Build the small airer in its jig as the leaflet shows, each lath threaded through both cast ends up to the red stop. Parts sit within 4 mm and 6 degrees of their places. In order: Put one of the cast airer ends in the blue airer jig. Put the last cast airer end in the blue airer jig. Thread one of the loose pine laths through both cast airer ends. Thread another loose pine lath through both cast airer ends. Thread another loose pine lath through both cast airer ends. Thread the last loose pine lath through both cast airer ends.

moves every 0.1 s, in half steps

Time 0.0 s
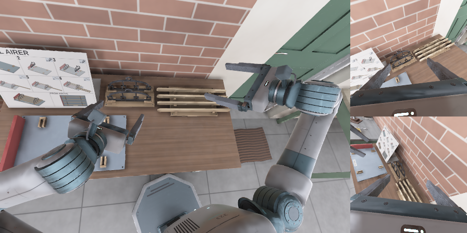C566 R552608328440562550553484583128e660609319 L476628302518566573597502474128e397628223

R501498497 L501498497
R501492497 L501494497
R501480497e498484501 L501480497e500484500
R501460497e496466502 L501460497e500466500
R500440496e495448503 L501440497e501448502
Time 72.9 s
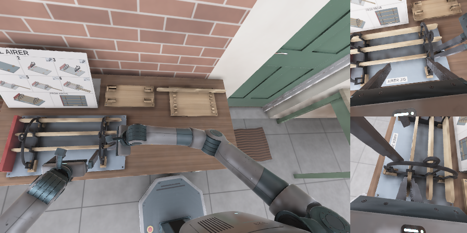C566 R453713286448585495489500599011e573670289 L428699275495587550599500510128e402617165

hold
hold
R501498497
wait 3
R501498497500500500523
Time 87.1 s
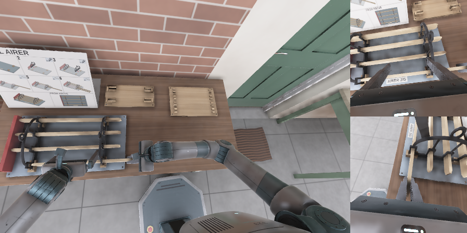C566 R478713270446584495490500599011e593688283 L427699275495587550599500510128e402617165

R474496494
R468496495
R460496494
R446496493
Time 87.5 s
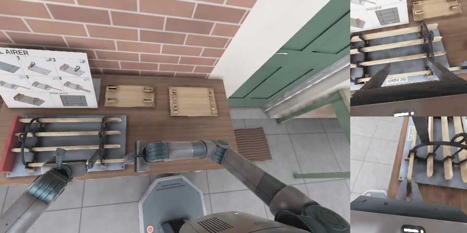C566 R473713270446584495490500599011e589687282 L427699275495587550599500510128e402617165

R434496492
R425498491
R422498490e431470490
R432498492e440464499
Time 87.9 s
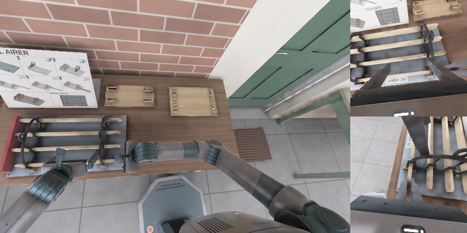C566 R461713269446584494490500599011e579684280 L427699275495587550599500510128e402617165

R446496493e452462508
R463496495e467466511
R477496496e477472512
R487496498e484482509
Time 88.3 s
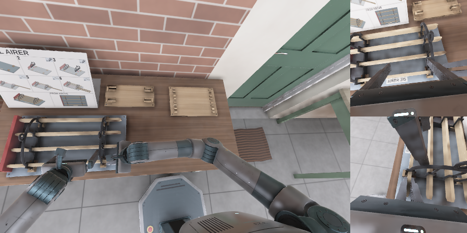C566 R455713268446584495490500599011e573678282 L427699275495587550599500510128e402616165

Re489488506
hold
R496496497
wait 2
R502498499
hold
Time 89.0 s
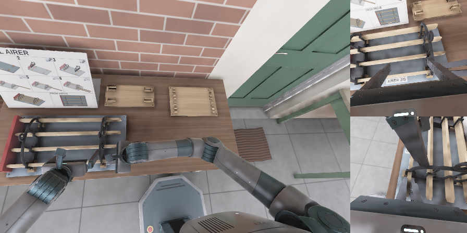C566 R455713268446584495490500599011e573677283 L427699275495587550599500510128e402617165

hold
hold
hold
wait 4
R502498499500500500523
